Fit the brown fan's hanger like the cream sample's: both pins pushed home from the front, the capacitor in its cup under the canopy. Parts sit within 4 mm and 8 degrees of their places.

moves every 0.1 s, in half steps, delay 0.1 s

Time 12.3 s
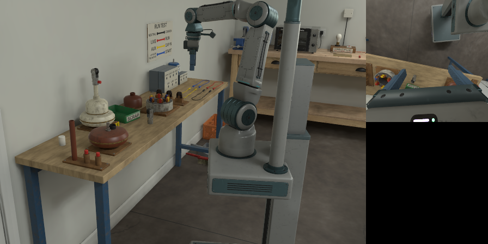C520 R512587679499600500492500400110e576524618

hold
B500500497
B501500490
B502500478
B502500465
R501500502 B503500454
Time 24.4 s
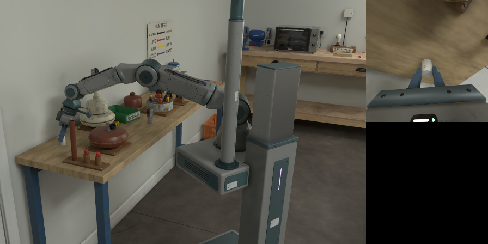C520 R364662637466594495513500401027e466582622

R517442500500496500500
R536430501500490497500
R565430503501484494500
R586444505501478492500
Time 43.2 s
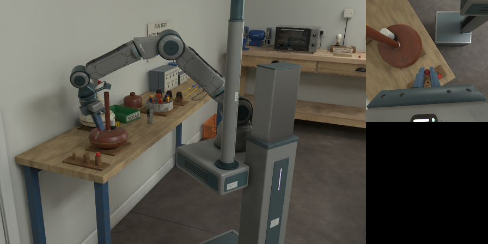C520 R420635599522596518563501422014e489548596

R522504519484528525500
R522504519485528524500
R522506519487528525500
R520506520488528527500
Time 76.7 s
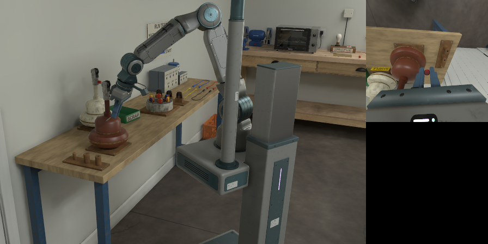C520 R432623606463592509476500403013e524526628

R519476536512508539500
R521476537512508536500
R521474534512508536500
R520476533511508534500
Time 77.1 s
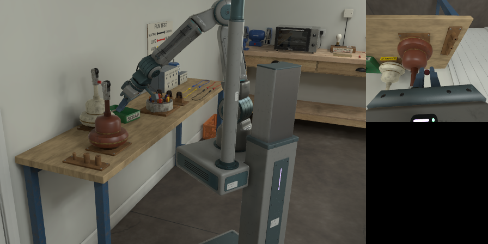C520 R436619614441579519470501404013e539520616

R519478528511508532500
R516478531510508530500
R511474537513508533500
R501476537511506532500
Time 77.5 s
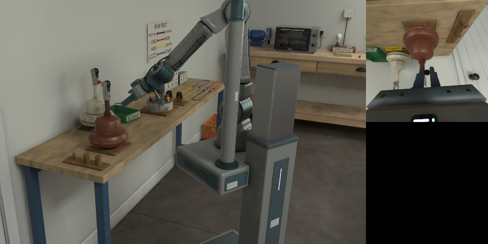C520 R440614620427562528465501406013e548519609

R480482530507504522500
R473492521503502510500
R481496512501502504500
hold
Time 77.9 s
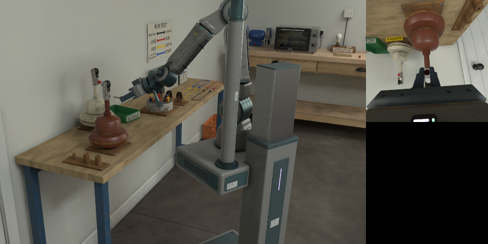C520 R437611626420551532462500407013e547519611

hold
hold
R492500503
R486500508
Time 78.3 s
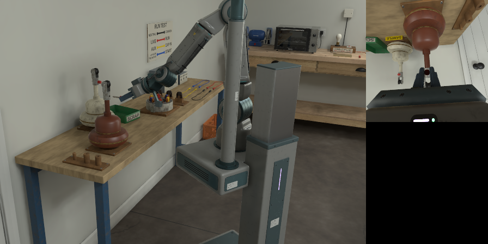C520 R437611626420550533462500407013e546519611

R480500510
R482500509
R479498508
R476500511
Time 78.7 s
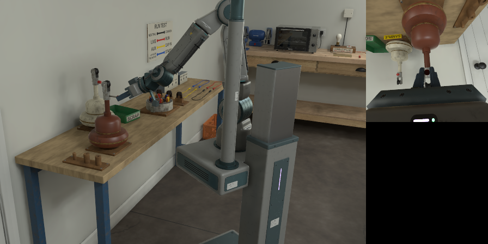C520 R433611628420550533462500407013e543520613

R471500512
R471500512
R473500511
R474500509
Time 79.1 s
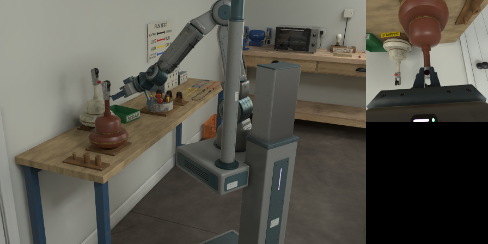C520 R427611630420550533462500407013e538521617

R480500507
R486500505
R492500503
hold
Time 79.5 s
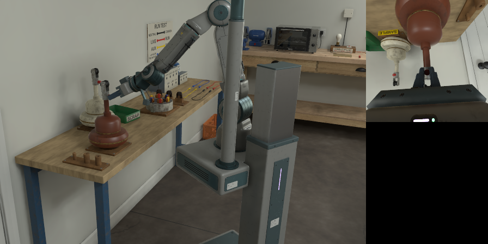C520 R424611631420550533462500407013e535522620

hold
hold
R500500500500500500510
R500500500500500500509
hold
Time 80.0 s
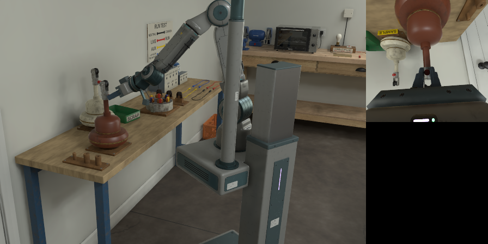C520 R423611631420550533462500407023e534522620

hold
R506496498
R515492494
R532482486500500500503
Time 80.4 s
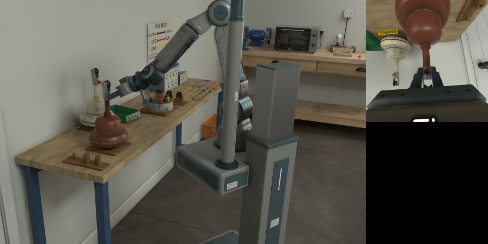C520 R424611631420550533462500407022e535522620

R546474475
R553462460500500500520
R547450442
R535450436500500500511
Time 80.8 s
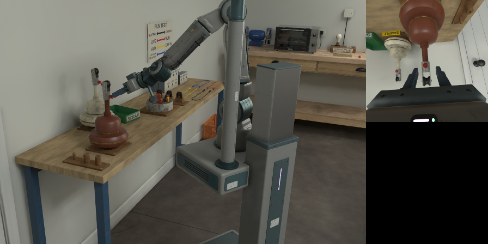C520 R433605625420550533462500407045e546519611

R525458443e558504451
R515472461500500500504e541504464
R510480477e524504479
R504490489
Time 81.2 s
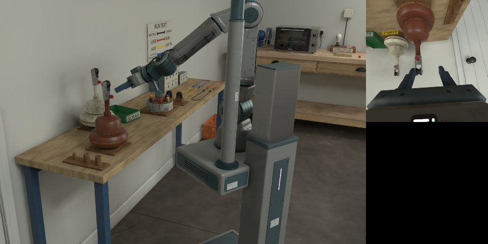C520 R438597615420550533462500407060e558520601

R502496496
hold
R500500500
hold
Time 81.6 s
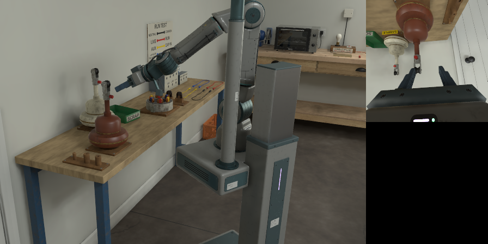C520 R438596614420550533462500407060e560520600

hold
hold
hold
hold
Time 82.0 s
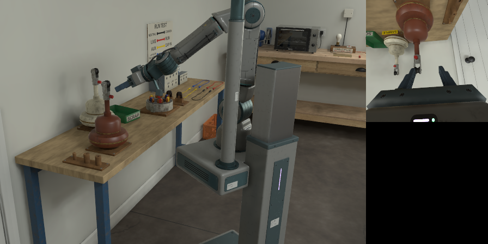C520 R438596614420550533462500407060e560520600

hold
hold
hold
hold
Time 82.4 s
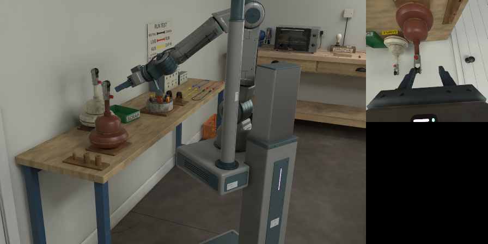C520 R438596614420550533462500407060e560520600

done
